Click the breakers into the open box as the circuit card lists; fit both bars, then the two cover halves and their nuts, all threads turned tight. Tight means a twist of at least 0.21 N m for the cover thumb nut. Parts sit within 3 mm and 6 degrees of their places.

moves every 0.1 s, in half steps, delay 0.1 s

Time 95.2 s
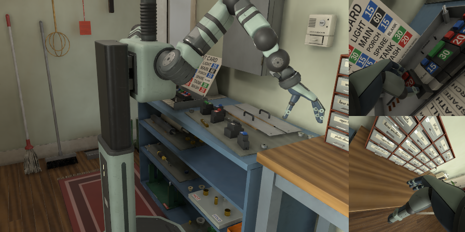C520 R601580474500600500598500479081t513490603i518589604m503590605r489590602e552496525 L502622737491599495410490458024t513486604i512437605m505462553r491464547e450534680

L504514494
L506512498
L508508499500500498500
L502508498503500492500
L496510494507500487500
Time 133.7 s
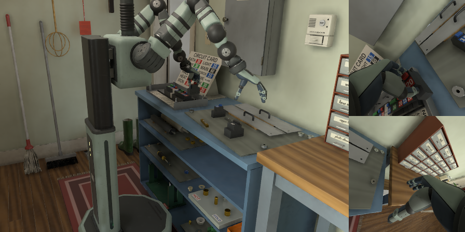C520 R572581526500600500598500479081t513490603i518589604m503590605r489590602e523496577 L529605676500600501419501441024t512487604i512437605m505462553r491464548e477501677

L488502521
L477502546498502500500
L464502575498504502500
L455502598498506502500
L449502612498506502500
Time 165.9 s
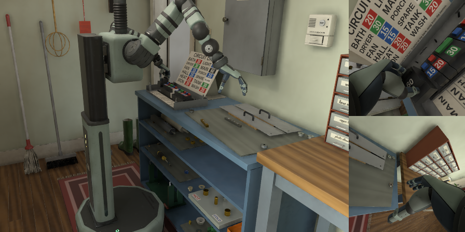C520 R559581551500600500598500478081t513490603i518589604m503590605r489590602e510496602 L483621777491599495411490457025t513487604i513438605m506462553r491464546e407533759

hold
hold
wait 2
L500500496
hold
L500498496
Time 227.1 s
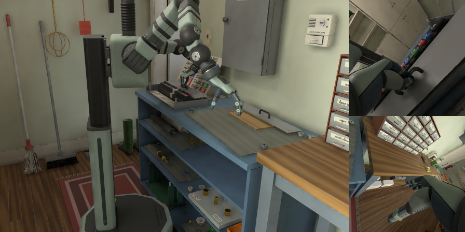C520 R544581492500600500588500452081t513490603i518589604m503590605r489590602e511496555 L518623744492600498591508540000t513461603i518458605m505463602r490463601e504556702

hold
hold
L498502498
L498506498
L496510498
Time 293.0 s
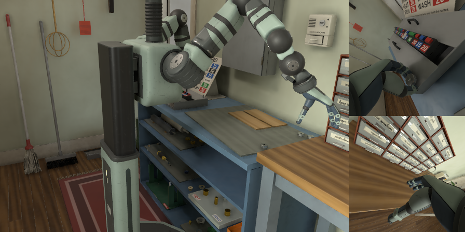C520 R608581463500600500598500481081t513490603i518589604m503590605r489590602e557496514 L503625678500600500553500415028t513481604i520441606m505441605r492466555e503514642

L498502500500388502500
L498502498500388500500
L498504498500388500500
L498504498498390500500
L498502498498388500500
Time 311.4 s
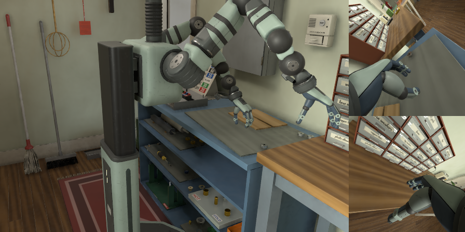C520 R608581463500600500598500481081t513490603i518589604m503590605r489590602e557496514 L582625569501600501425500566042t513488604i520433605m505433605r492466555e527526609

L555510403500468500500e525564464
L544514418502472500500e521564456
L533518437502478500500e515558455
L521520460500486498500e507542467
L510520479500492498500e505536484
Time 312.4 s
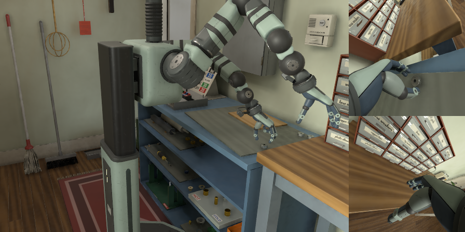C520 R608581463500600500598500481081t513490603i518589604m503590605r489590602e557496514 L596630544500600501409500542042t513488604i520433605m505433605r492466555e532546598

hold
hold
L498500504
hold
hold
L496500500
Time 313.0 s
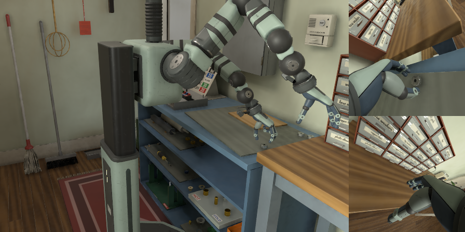C520 R608581463500600500598500481081t513490603i518589604m503590605r489590602e557496514 L596630544500600501410500543042t513488604i520433605m505433605r492466555e532546598

hold
hold
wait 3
L502516500502500500500t499497500i500504500m500503500e502514494
L506530498t499495500i500505500m500505500e504540496
Re498498502 L506532498i500505500e502542498
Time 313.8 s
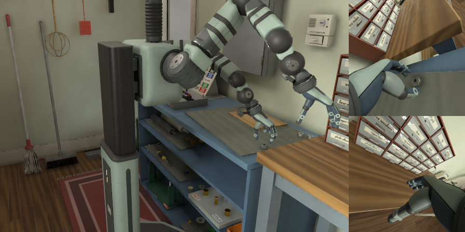C520 R608581463500600500598500481081t513490603i518589604m503590605r489590602e557496514 L596631544500600502410500543041t513488604i520434605m505434605r492466555e532547598

L502528502t500496500i500506500m500505500e500530500
L498516500500500500500t500497500i500506500m500505500e500512498
L496506500t500497500i500506500m500505500e500500498
Lt500497500i500506500m500505500e500498500
Lt500497500i500506500m500505500
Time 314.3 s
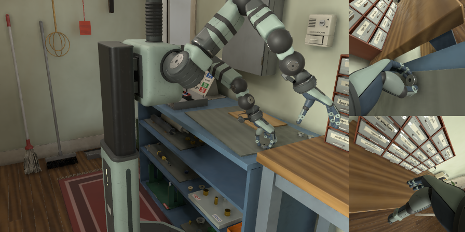C520 R608581463500600500598500481081t513490603i518589604m503590605r489590602e557496514 L597637544500600502410499543026t512482604i520443606m505442605r492466555e532555598

Lt500499500i500501499m500505500
Lt500501500i500500499m500505500
Lt501497500i499504499m500501500
Lt501488498i499508499m500503498r500500498
Lt501484496i499509498m500505497
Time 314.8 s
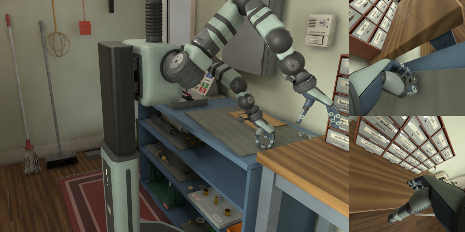C520 R608581463500600500598500481081t513490603i518589604m503590605r489590602e557496514 L597637544500600502410499543023t513482604i520446605m505446606r492466555e532555598

Lr500500497
Lt501484496i499509497m500506498
Lr500500498
L498498500t502484496i498510497r500500498
L498484500m500507497r500500498e500488504
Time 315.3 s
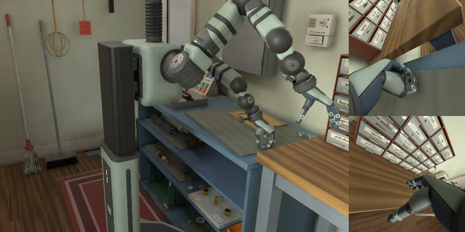C520 R608581463500600500598500481081t513490603i518589604m503590605r489590602e557496514 L597637544500600502410499543021t512480604i521447605m505447605r492466552e532555598

L498466500r500500498e501484510
L498446502t502483496r500500498e501470514
L496430502i498510497r500499498e501452510
L496430502r500499498e499450508
L496438500t502482495
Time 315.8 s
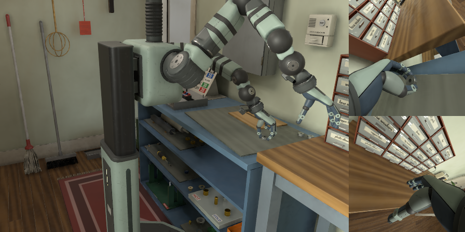C520 R608581463500600500598500481081t513490603i518589604m503590605r489590602e557496514 L597624544500600502410499543021t512480604i521447606m505447605r492466549e532547602

L498456500t502481495i498511497r500499499
L498470500
L498486502i498512496m499508497r500499499
L498496502t503480494
hold
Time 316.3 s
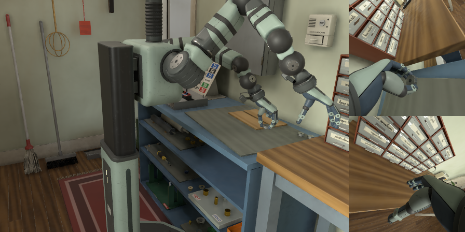C520 R608581463500600500598500481081t513490603i518589604m503590605r489590602e557496514 L597615544500600502410499543020t512480604i521447606m505447605r492464547e532542602

L498500500502500500500
hold
hold
hold
B500505500
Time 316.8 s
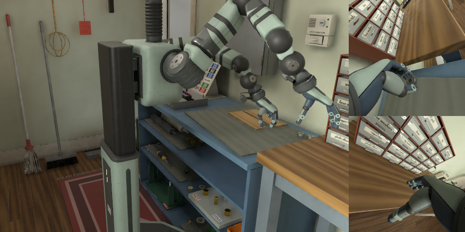C520 R608581463500600500598500481081t513490603i518589604m503590605r489590602e557496514 L597615544500600503409499543020t513480604i521447606m505447605r492464547e532542601

B500514499
B500524499
L493498509 B500534499
B501543499
B501550498
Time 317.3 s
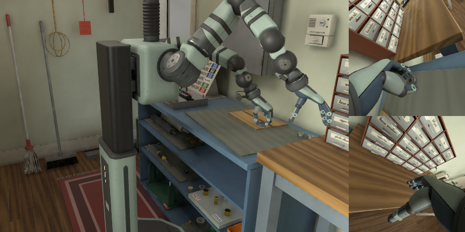C520 R602581473500600500598500480081t513490603i518589604m503590605r489590602e550496528 L592615554500600503410498543020t513480604i521447606m505447605r492464547e525542615

B501556498
B500561498
Lt502480494i497513495 B501564498
B501566498
B501567497
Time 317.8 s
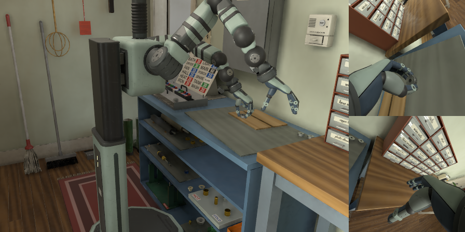C520 R588581498500600500598500480081t513490603i518589604m503590605r489590602e538496550 L578615579500600503410499543020t513480604i521448606m505447605r492464547e513542638

B501566497
B501564498
B500559498
B500554498
B500547498
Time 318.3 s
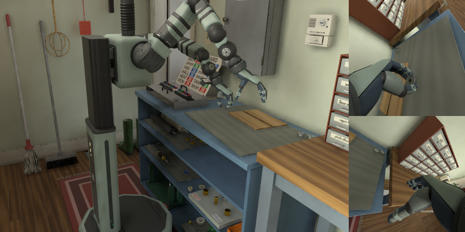C520 R569581532500600500598500478081t513490603i518589604m503590605r489590602e519496585 L560615612500600503410499544020t513480604i521448606m505447605r492464547e495542673

Lm501507498 B501540499
B501531499
B500521499
B500511500
hold
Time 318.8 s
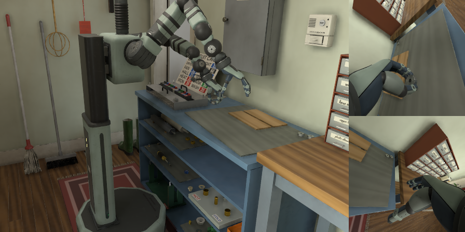C520 R561580547500600499598500478081t513490603i518589604m503590605r489590602e512496598 L552615628500600503411499545020t512480604i521448606m506447605r492464547e488542686

hold
hold
hold
hold
L488498521500490500500
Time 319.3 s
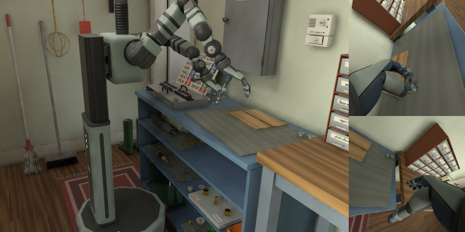C520 R561581546500600500598500478081t513490603i518589604m503590605r489590602e512496599 L553615627500600503411498545020t512480604i521448606m506447605r492464547e488542686

L477500540500478500500
R498502498 L465500563500464500500
L456500584500452500500
L448500600500444500500
L442500611500440500500e484488557
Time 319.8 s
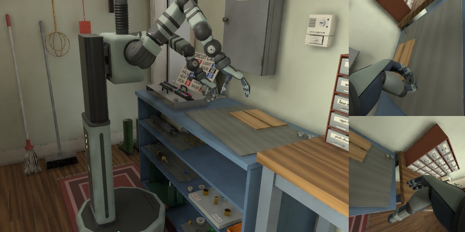C520 R561581546500600500598500478081t513490603i518589604m503590605r489590602e512496599 L546615640499600503402498520020t512480604i521448606m506447605r492464547e487539696

L443500613500438500500e484488549
L442500611500438500500e481462534
L442500609500438502500e479434512
L442502609500438502500e476422498
L440502611500436502500e473422492
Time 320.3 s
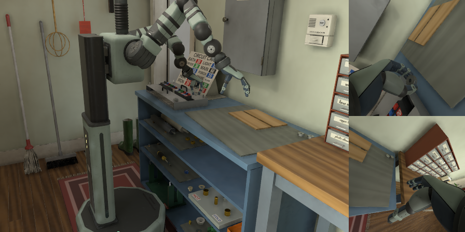C520 R561581547500600500598500478081t513490603i518589604m503590605r489590602e512496598 L529614674498600501410499457020t512480604i521448606m506447605r492464547e481527707

L441502613500436502500e471432492
L441502613500436502500e473454510
L441502613500436502500e473466520
L439500613500436500500e472474530
L436502609500436500500e470476532
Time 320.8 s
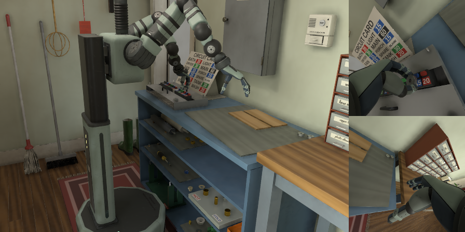C520 R561581547500600500598500478081t513490603i518589604m503590605r489590602e512496598 L513614705498600499451498413020t512480604i521448606m506447605r492464547e474516711

L436502607500436500500e470478532
L434500607500436502500
L432500604500436502500e465486539
L426502604500436500500e463488537
L424500602502436500500
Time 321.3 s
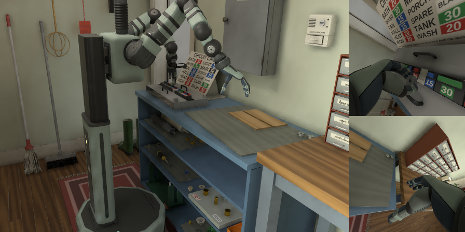C520 R561581547500600500598500478081t513490603i518589604m503590605r489590602e512496598 L496614734499600498510498401020t512480604i521448606m506447605r492464547e465513722

L419500599502436500500
L415502593502438500500
L411502589502440500500e457498537
L410504585502442502500e458498531
L414506579502444502500
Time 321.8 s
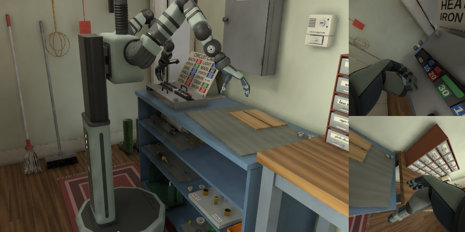C520 R561581547500600500598500478081t513490603i518589604m503590605r489590602e512496598 L473613760501600499565499424020t512480604i521448606m506447605r492464547e453515735

L425512566502452500500
L442516551500462500500
L458520533500474502500
L477520518502486502500t504480494
L490514507
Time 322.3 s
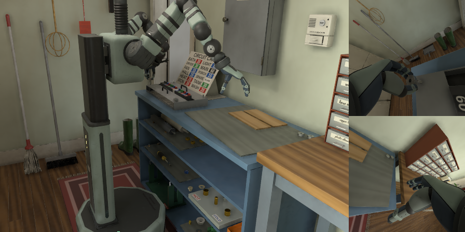C520 R561580547500600500598500478081t513490603i518589604m503590605r489590602e512496598 L457617774500600499587499451020t512480604i521448606m506447606r492464547e447519742

hold
hold
hold
hold
hold
L502500498
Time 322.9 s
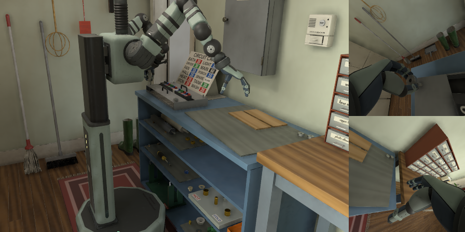C520 R561581547500600500598500478081t513490603i518589604m503590605r489590602e512496598 L456618776500600500588500453020t514480604i521447606m506447605r492464547e447521742

L502502496t501480494
hold
hold
hold
hold
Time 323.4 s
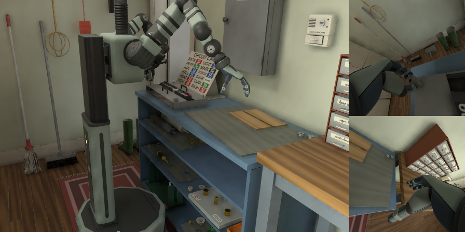C520 R561581547500600500598500478081t513490603i518589604m503590605r489590602e512496598 L457618775500600500588500453020t513480604i521447606m506447605r492464547e448521742

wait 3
L500502498
L502506498
L500508498
L498510498
L498512498
L498512500
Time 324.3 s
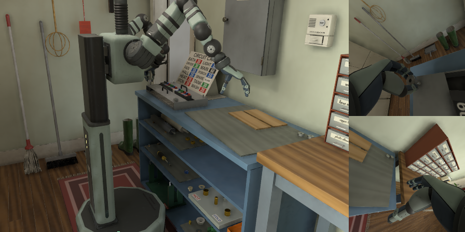C520 R561581547500600500598500478081t513490603i518589604m503590605r489590602e512496598 L457620775500600500588500453020t513480604i521447606m506447605r492464547e449522742

L498510500500500498500
L498510498
L498512498
L498512498
L498512500
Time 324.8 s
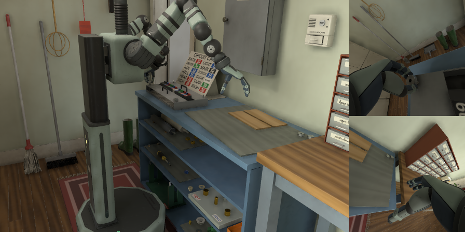C520 R561581547500600500598500478081t513490603i518589604m503590605r489590602e512496598 L457623775501600500588500453020t513480604i521447606m506447605r492464547e449524743

L500510500
L498510498
L498508498
L498502500
hold
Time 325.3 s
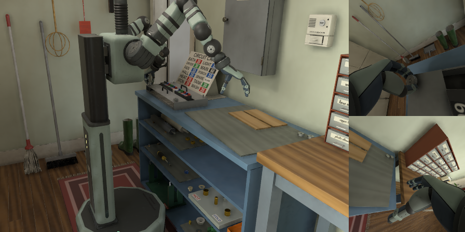C520 R561581547500600500598500478081t513490603i518589604m503590605r489590602e512496598 L457624775501600500588500453020t513480604i521448606m506447605r492464547e450525743

L498502498
hold
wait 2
L500502498500504500500
L500502498498526500500t501478493i497514494m499507497
L502502500498556500500t501477493i497515494
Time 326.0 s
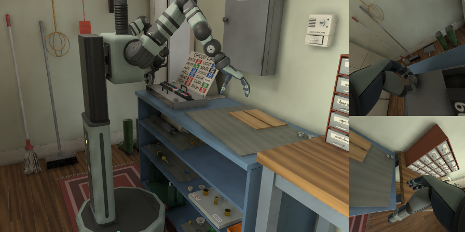C520 R561581547500600500598500478081t513490603i518589604m503590605r489590602e512496598 L457624775500600500584500446020t513480604i521447606m506447605r492464547e449524743

L500504500500586500500
L500504498500604500500m500508497
L500502496500606498500
L500504496500602498500
L500506496500594498500e426468506
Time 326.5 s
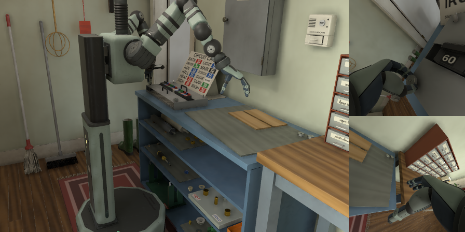C520 R561581547500600500598500478081t513490603i518589604m503590605r489590602e512496598 L457625775499600500508500400020t513479604i521447605m505447606r492464547e435516745

L498504496500582498500e440468497
L498504496500578500500
L498504496498578500500
L498504496498580500500
L496504496498584498500
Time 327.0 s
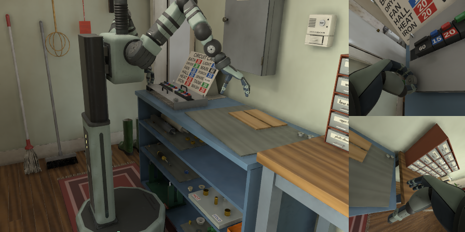C520 R561581547500600500598500478081t513490603i518589604m503590605r489590602e512496598 L458625775499600500437499423020t512479604i521447605m505446606r492464547e416514747

L498504496498596498500
L498504498500608500500
L498504498500616500500
L496504498500616498500
L496504498498616498500
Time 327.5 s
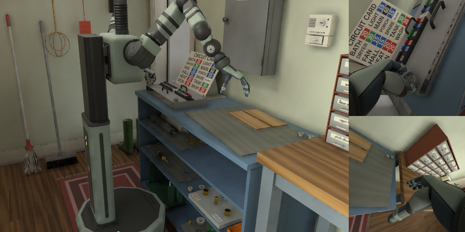C520 R561581547500600500598500478081t513490603i518589604m503590605r489590602e512496598 L458624775500600500401500512020t512479604i521447605m506447606r492464547e413521751

L496504498498616500500
L496502500500616500500
L496502500500616500500
L496502500500616500500
L496502500502616500500
